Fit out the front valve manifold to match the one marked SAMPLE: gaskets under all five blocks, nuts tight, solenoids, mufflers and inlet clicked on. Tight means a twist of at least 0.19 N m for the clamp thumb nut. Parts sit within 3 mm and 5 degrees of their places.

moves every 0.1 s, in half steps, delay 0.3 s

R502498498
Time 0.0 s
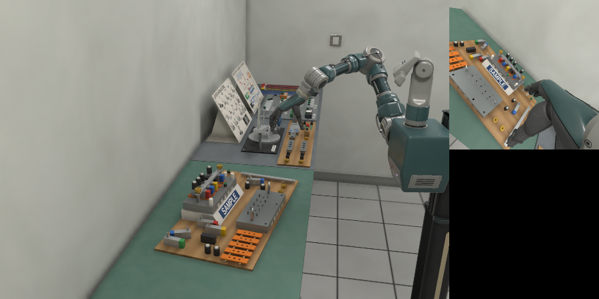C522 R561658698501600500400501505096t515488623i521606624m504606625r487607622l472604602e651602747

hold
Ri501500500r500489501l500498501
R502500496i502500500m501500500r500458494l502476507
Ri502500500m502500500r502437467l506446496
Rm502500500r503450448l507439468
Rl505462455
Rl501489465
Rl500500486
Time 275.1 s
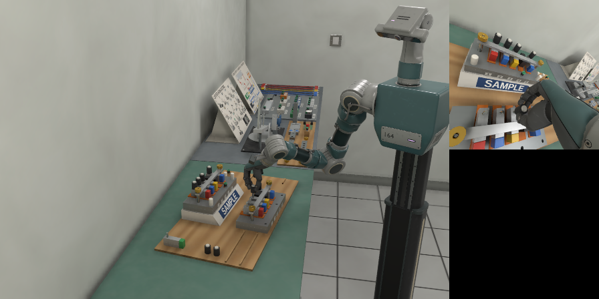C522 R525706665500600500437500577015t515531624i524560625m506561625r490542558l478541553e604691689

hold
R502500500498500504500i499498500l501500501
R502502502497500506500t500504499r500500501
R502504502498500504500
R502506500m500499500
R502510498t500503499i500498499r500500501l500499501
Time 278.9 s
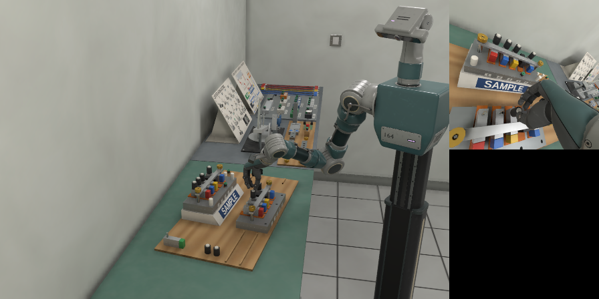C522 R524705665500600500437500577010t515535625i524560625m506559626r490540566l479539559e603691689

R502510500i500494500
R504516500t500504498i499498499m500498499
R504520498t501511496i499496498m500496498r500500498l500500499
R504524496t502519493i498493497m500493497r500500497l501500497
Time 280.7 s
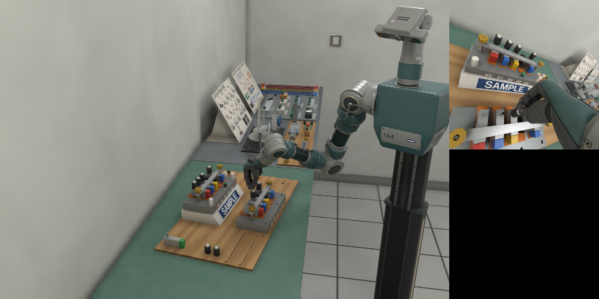C522 R524704664501600500436500577000t515545624i524551625m505549624r490541557l478541552e602691688

R463512436500466502500t499478501i501516501m501518501l501499506e467496490
R463514430500462502500i500510501m501511501r500500504e467496490
R463514430498462500500t500494500i499505500r500500502l500500502e465494488
R461514429498462500500m500502500r500500502l500500501
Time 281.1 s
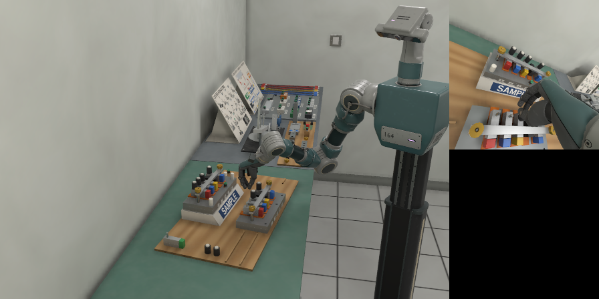C522 R519701656501600500424500565007t516538624i524560625m506559625r490540560l479539555e595689687

R461514431498462502500
R461514431498462502500
R461514431498462502500
R461512431500464502500
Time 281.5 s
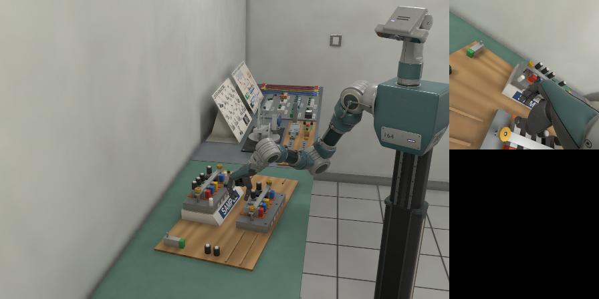C522 R510705640501600500409501542033t515523624i524571626m506570625r490540565l479539559e587688684

R463512432500464500500
R463512430498462500500e458484479
R461514431498462502500
R461514431498462502500
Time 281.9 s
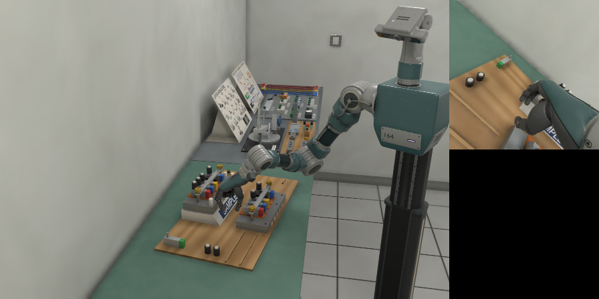C522 R501708626500600501401500515033t515523624i524571626m506571625r490540566l479539559e579686680

R461512431498462502500
R463512434498464502500
R466514440498468502500
R473518451498474500500
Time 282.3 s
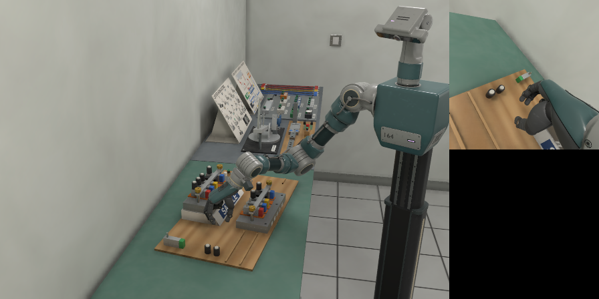C522 R492711610501600501401501487033t515523624i524571626m506571625r490540566l479539559e570683674

R482524464498480500500
R492528479498488502500
R499528492500494502500
R502516498
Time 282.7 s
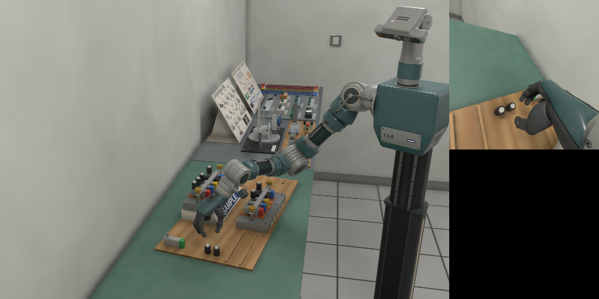C522 R484715598501600500407501464033t515523624i524571626m506571625r490540566l479539559e563680666

hold
hold
hold
hold
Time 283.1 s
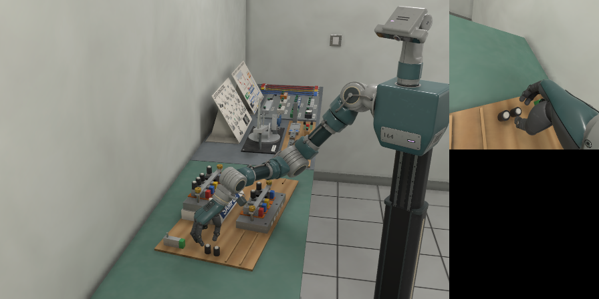C522 R482720595500600500409501458033t515523624i524571626m506571625r490540566l479539559e563680664

R504498500
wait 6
R504516502
R503532506498502500500
R504534504
R504526502500500502500
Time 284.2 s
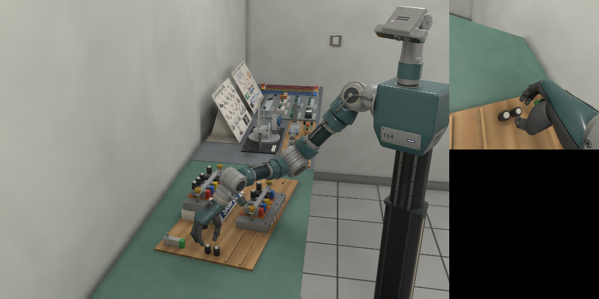C522 R482720595500600500409500458033t515523624i524571626m506571625r490540566l479539559e563680664

R504514500
R504504500
hold
Rt500503500i500497500m500498500
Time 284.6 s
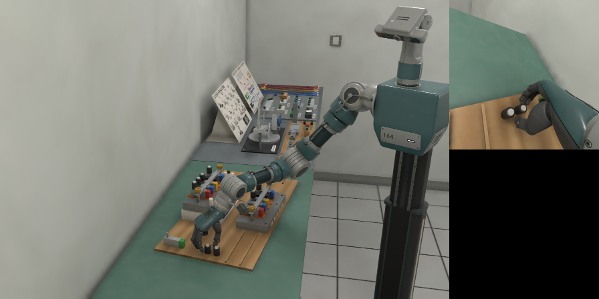C522 R482727595500600500409500459033t515523624i524571626m506571625r490540566l479539559e564681664

Rt500505500i500494500m500492500
Rt500505500m500495500
Rt500505500i500494500m500495500
Rt500504500i500495500m500496500
Rt500504500
Rt500504499i500497499m500498499
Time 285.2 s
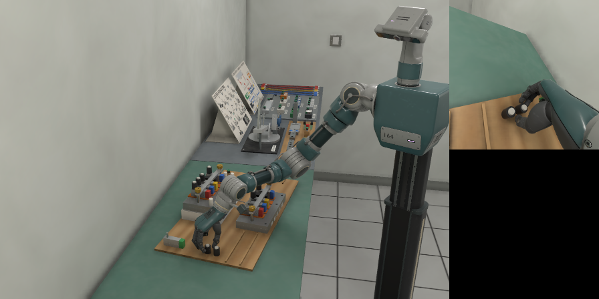C522 R482728595500600500409500459026t515526624i524567626m506566625r490540566l479539559e565682664

Rt501512497i499494498m500495498r500501498l500500498
R504494500t501517494i499492497m500493497r500500497
R504476500t501515495r500500497l501500497
R504456502i499492498m499492497r500500497
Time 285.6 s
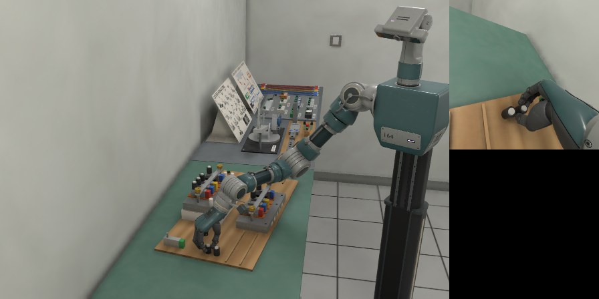C522 R482728595500600500409500459017t515530624i524562626m506562625r490540566l479539559e565682664

R509448511t501513496r500500497l501501498
R518452524r500500497l500500498
R529460543t501512497i499493498m500493498r500500497l500500498
R542470561t501511497i499494498m500494498l500500498
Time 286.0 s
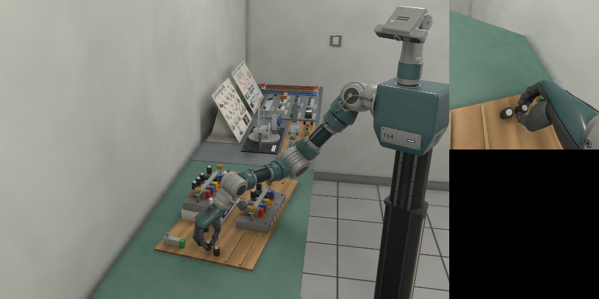C522 R482723596500600500409500459014t515533624i524561625m506562625r490540562l479539556e564681665

R550474574t501509497i499495498m500495498r500501497l500501498
R555478582500500498500t500507498i499496499m500497499l500501498
R557478585t500506498i499497499
R557478585r499502499l500501499
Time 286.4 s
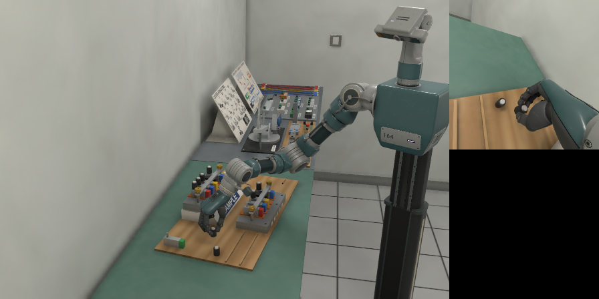C522 R488715604499600500409499458014t515532624i524560625m506561625r490540559l479540554e567680675

R557480585
R557480585
R557478585500502498500t501509498i499496499m500496498
R555478584t501510498m500495498
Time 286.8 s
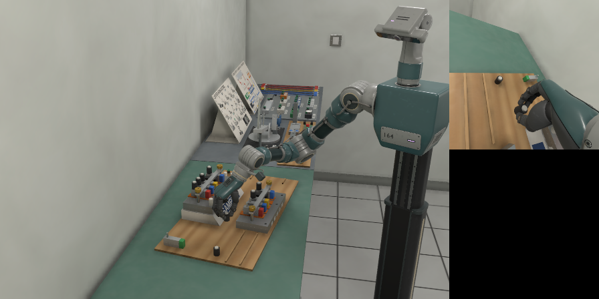C522 R500710622500600500409499458015t515531624i524560625m506562625r490541557l478541552e576678694

R553480582i499495499
R550484576500500500500
R542490561t501508498i499496499m500496499r500501499
R531496546t500506499i500497499m500497499
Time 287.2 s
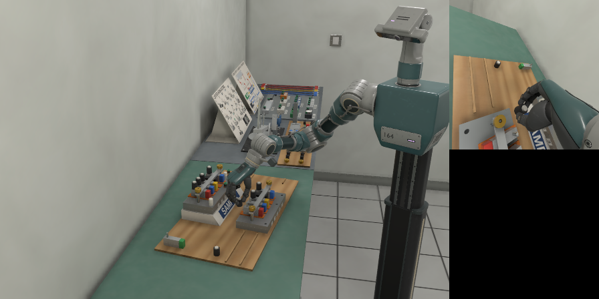C522 R512705640500600500409500459015t515532624i523561625m506562625r490543556l478541552e591673709

R519508528t500504499i500498499m500498499r500500501
R511518513t500503499r500499502l501499502
R504514502t500503499i500499499m500499499r500498503l501499503
Rt500502500i500499500r500499504l501499503
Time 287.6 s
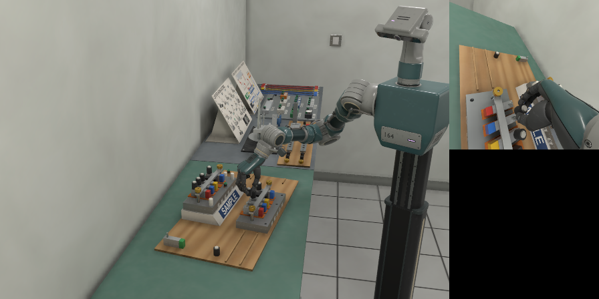C522 R521703654500600499409499459015t515531624i523561626m506562625r490543556l478541551e605670717

Rt500505499i499498500m500498499r500499503
Rt501508498i499496499m500496499r500500501
Rt501507498r500501498l500501499
hold
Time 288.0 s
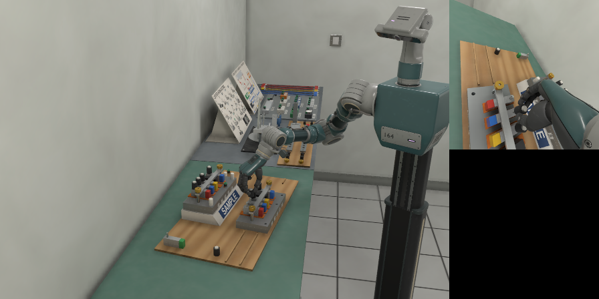C522 R522705656500600500409500459016t515531625i524561625m506562625r490541559l479540554e608670718

Rt500505499i500497499m500497499r500500499l500500499
R500500496t500504499i500498500
Rm500498499r500499501l500499501
hold
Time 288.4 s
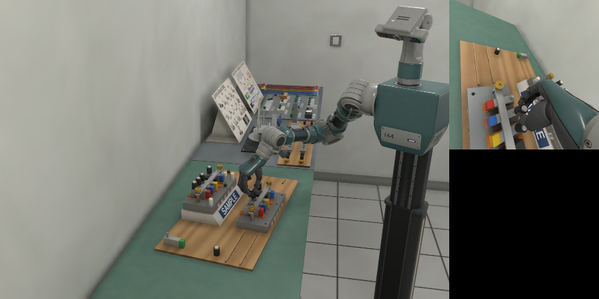C522 R522705656500600500409500459015t515531624i524560625m506562625r490542559l479541554e608670718

Rt500504499r500500502l501500502
Rt500503499r500500502
Ri500499500m500499500r500500502l501500502
Rt500502499r500499502
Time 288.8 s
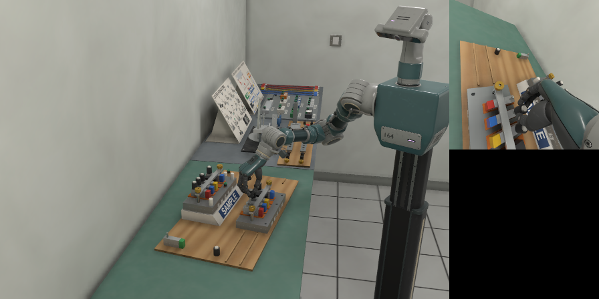C522 R522706656500600500409500459016t515531625i524561626m506562625r490541560l478540554e608670718

Rt500503500
Ri499498499
Rt500504499m500498499
Rt500503499
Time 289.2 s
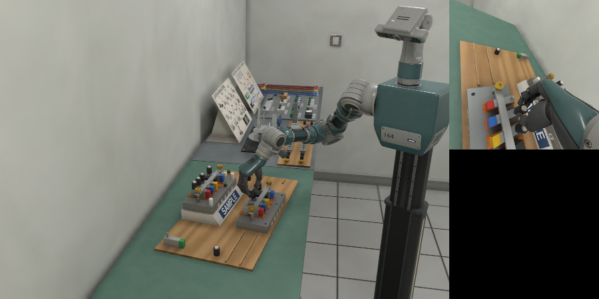C522 R522706656500600500409500459016t515530624i524561626m506562626r490541563l479540557e608670718

hold
R502502498500500502500
R502504498501500506500t501505499
R502504498501500506500t501506499r500501499
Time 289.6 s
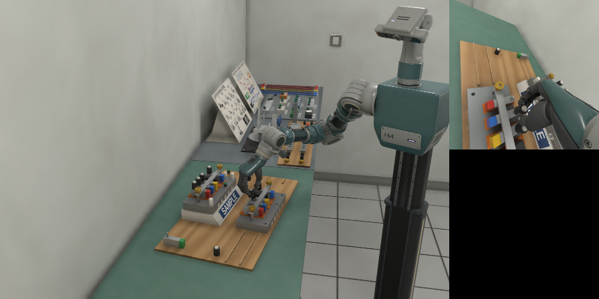C522 R522706656500600500409500459016t515530624i524561626m506562625r490540563l479540557e608670718

R502506500l500500499
R500508500500500502500t500505499i500497499m500498499r500501498
R500508498t500504499i500497499
R502508498t500503499i500498499
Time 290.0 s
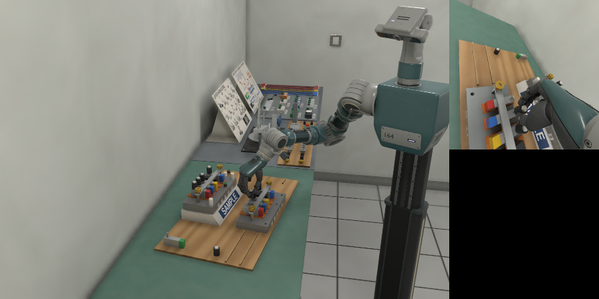C522 R522706656497600500409497459016t515531625i524561626m506562625r490541563l479540557e609671717

R502512498m500498500r500499501
R502514498l500500501
R502514498t500506499i499497500
R502512498m500497499r500501499l500500499
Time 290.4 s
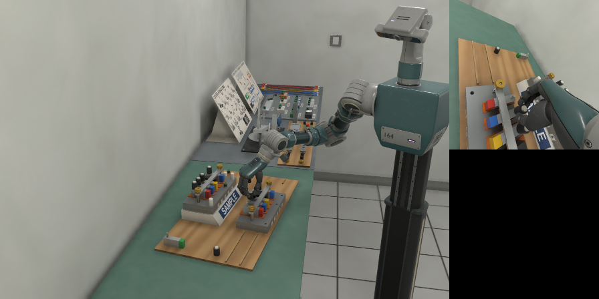C522 R522709656496600500409496459016t515531625i524560625m506562625r490541561l479540556e610671717

Ri499497499r500501498
Rt501505499
Rt501504499i500498499m500498499
Rt501503499r500500501
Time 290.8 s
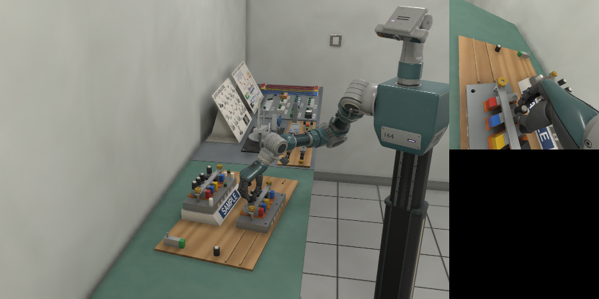C522 R522711656496600500409496459015t515531625i524561626m506562626r490541562l478540556e611672716

Rt500502500i500499500m500499500
Rt499500500i499500500m500500501r500500499
Rt500499500i500501500m500501500r500500499
Rt500498500i500502500m500502500
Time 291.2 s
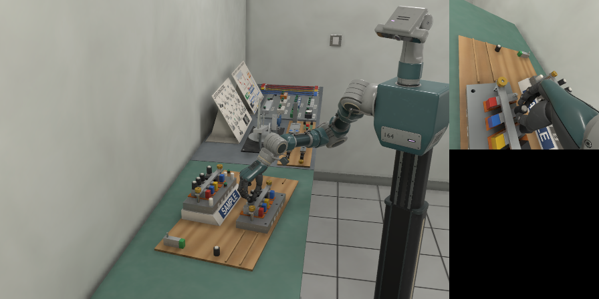C522 R522711656496600500409496459016t515531625i524561625m506562625r490541561l478540555e611672716

Rt500498500i500502500m500502500
Rt500497500i500503500m500503500
Rt500496500i500506500m500505500r500500502l500500502
Ri500505500
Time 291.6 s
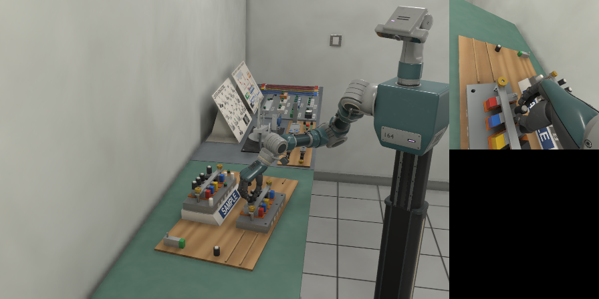C522 R522711656496600500409496459019t515529625i524562626m506564626r490541560l478540555e611672716

hold
Rr500500502l500500502
hold
Rr499500502
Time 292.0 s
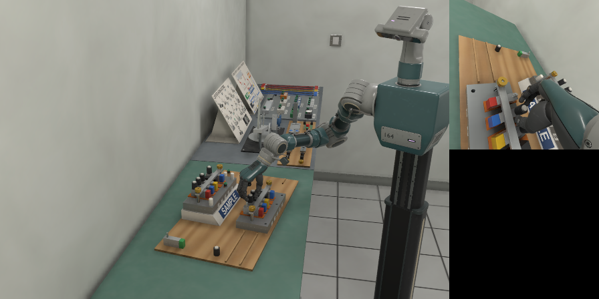C522 R522711656496600500409496459029t515525625i524568626m506569626r490541562l478540557e611672716

R500496498l501500501
R500494498r500499502
R500488498500500498500
R502480498500500496500l500499501
R502474498500500496500t500507500i500494500m500494500
R502472498500500496500
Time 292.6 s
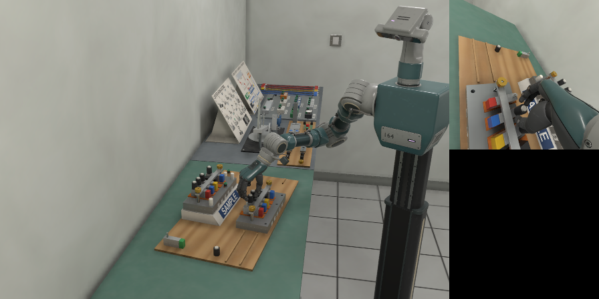C522 R521711656496600500409496459029t515525625i524568626m506569626r490541565l479540559e611672716

R500478498500500496500t500506499i500494499m500494499
R500492498t500506499i500494499m500494499
R500502498t500505500i500495500m500494500
R500506498t500503500m500495500
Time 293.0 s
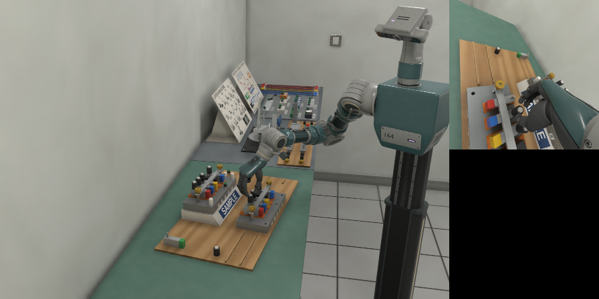C522 R522706656499600500409499459020t515530625i524564626m506564626r490540566l479539560e608670717

R502506498t500503500i500496500m500495500
R502506498t500504500i500495500m500495500
R502508498t500504500i500495500m500495500
R502514498t500504500i500495500m500499500
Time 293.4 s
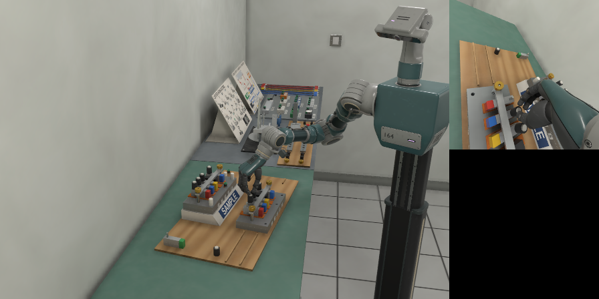C522 R522706656500600500409500459008t515535624i524558625m506558626r490540566l478539560e607670717

R504518498t500505500
R504520498t500506498i499497499m500496498r500500499l500500499
R504524498t501512495i498495497m500491496r500500497l501500497
R502528500t502518492i497492496m499488494
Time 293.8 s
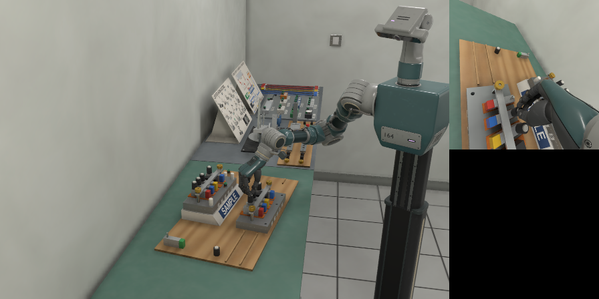C522 R521707656500600500409500459000t515539624i524553626m506554626r490540566l478539560e608670717

Rr500500497l501501497
R504526498500500496500r500500497l501501497
Rt503516493i499493497r500500497
hold
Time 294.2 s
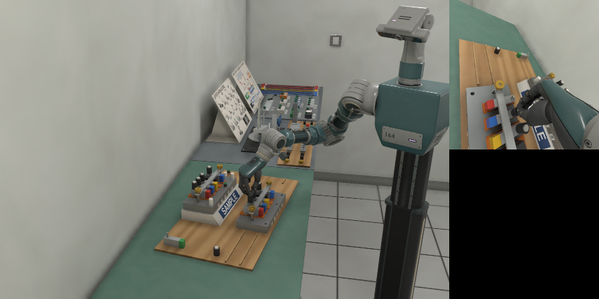C522 R521707656499600500409499459000t515542624i523551625m507555626r490540564l479539558e608671717

Rr500500497l500500498
R504514500
R504492500
R501474494r499501498l500501498
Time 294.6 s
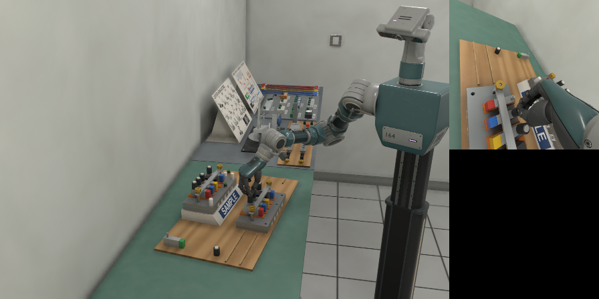C522 R521707656499600500409499459000t514542623i523549624m505555626r490540560l479540554e607671717

R496460483t503513495i499496498m500490495
R490466467t502508497i499497499m500496498r500501500l500501500
R481486452t501496500i500506500m501506500r500500502l501499503
R469504434t500483502i501514501m501516501r500499506l501499507
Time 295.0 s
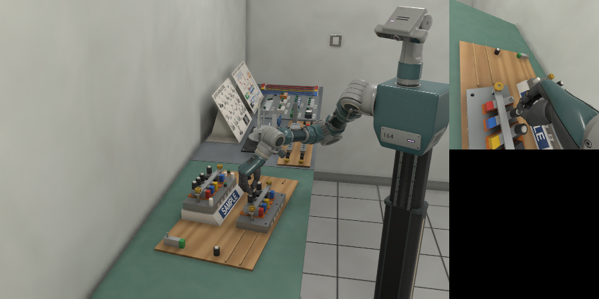C522 R521704655500600500409500459000t514545622i523550624m505550624r490540557l479540552e607670717

R461516417t500479502i501518501m501517501
R458520407i500514501m500514501
R456520405r500500502l500500502
R456520405500498502500r500500502
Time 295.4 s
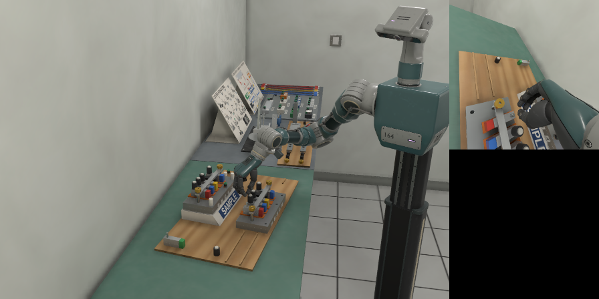C522 R516702644500600500409500459010t515535624i524560625m506561625r490540561l479539556e596672713

R458520407i500501500r500500502
R460520407r500500502
R460520405
R460520407
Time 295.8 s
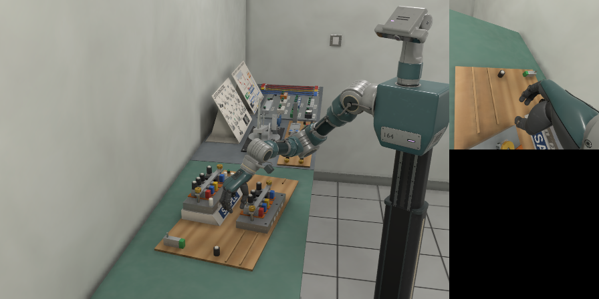C522 R505707623501600500409501458033t515523624i524570626m506571625r490540565l479539559e579676700

R459520411
R466524422
R476526439
R486530460
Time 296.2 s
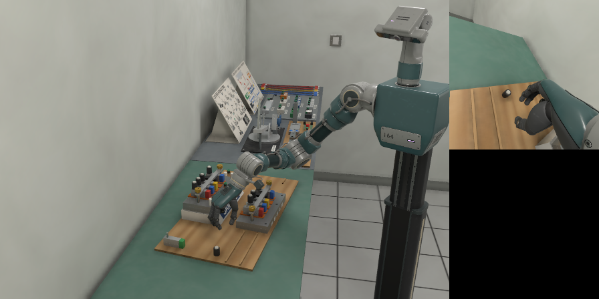C522 R496712603501600500409501459033t515523624i524571626m506571625r490540566l479539559e568679681

R494532481
R501524494
R504510500
R504502500
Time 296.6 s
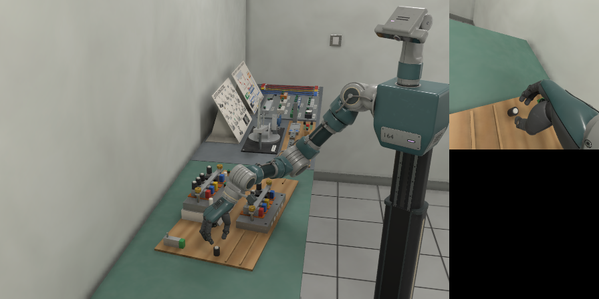C522 R490718592501600500409501459033t515523624i524571626m506571625r490540566l479539559e564681667

hold
hold
hold
hold
R504498502
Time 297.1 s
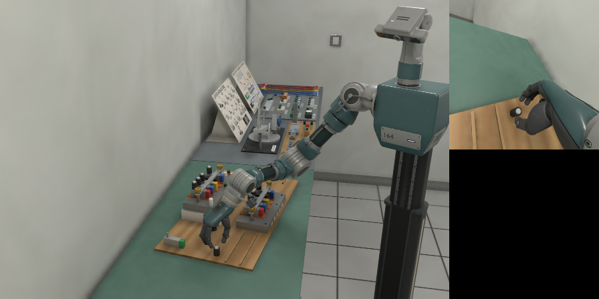C522 R490720591500600500409500459033t515523624i524571626m506571625r490540566l479539559e565682666

hold
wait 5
R504516500
R504532502502498502500
R504534502
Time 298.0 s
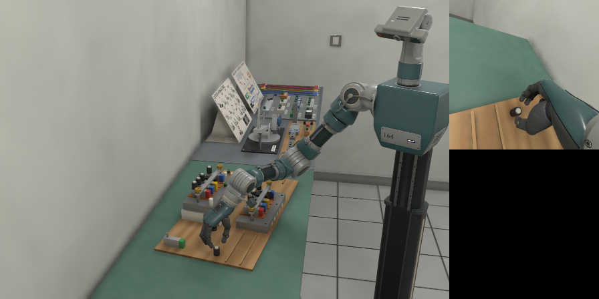C522 R490720592500600500409500459033t515523624i524571626m506571625r490540566l479539559e565682666

R504524500
R504514500
hold
hold
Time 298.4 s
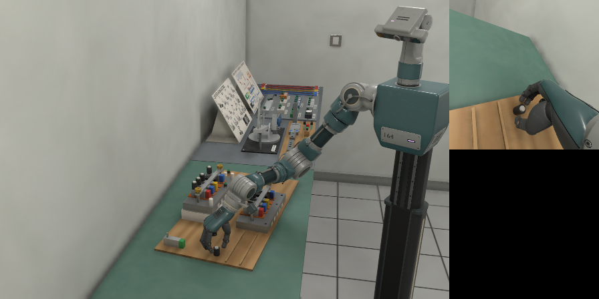C522 R490725592500600500409500458033t515523624i524571626m506571625r490540566l479539559e567683666

Rt500503500i500496500m500497500
Rt500505500i500494500m500495500
Rt500505500i500494500m500495500
Rt500504500i500494500m500495500
Rt500504500m500495500
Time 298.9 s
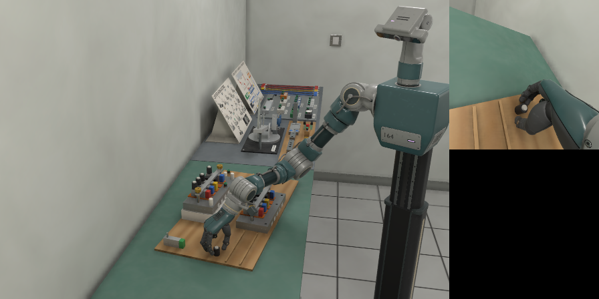C522 R490727592500600500409500458030t515524624i524569626m506569625r490540566l479539559e567683665

Rt500504500
Rt500504499i499497499m500498499
Rt501511497i499493498m500495498r500501498l500500498
R502496500t501516495i499491497m500493497r500500497
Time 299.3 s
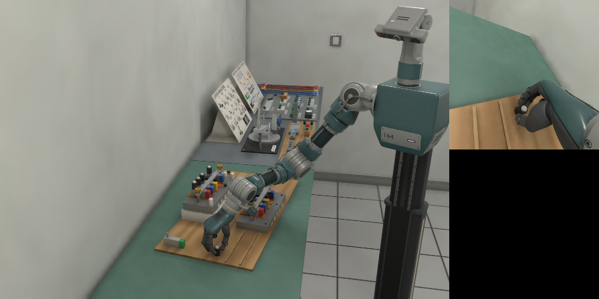C522 R490727592500600500409500458018t515530624i524562626m506563625r490540566l479539559e567683665

R502476500t501514495r500500497l501500497
R504454504t501513496m500493497r500500497
R509446513t501512497r500500497l501500498
R517452526t501511497r500500497l500500498e492486533
